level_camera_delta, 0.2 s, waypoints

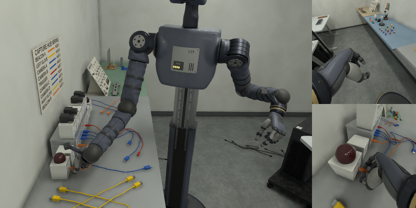R -343 753 928, -48 88 -5, -11 0 99, 0, tips 17 36 106, 18 57 108, 5 40 64, -10 38 60, -20 38 54. L 466 536 896, -52 85 -6, -11 0 99, 17, tips 15 -24 124, 15 -69 125, 6 -43 74, -10 -40 66, -22 -39 59. Base. Camera 776, 2 40 92, 100 -5 0

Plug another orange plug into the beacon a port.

R494497498500500500501t503521487i505479484m500501499r500500499l501500500 L499499500500501500499t500500500i500501500m500500500r500501499l500500499 B500500500
